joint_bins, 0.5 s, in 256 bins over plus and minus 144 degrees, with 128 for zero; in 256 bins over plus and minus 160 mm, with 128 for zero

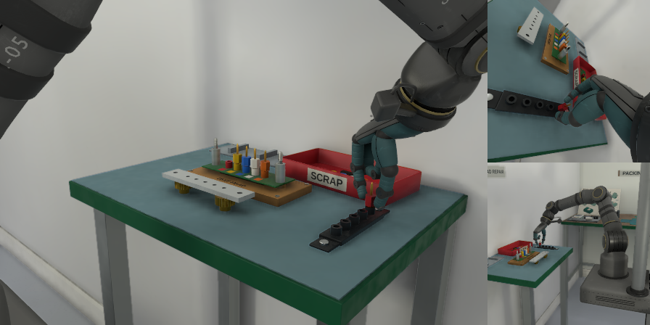R joints 65 39 53 87 7 61 -84, 500 -113 30, 0 0 -100, 51 86 0, 12, tips 13 22 104, 13 57 105, 5 37 62. Torso joints 385. Base. Camera 39 -319 206, 72 64 -27, 67 -74 0

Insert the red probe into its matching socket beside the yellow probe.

128 128 128 128 128 128 128 11 127 133 128 128 123 128 128 128 128 128 128 128 128
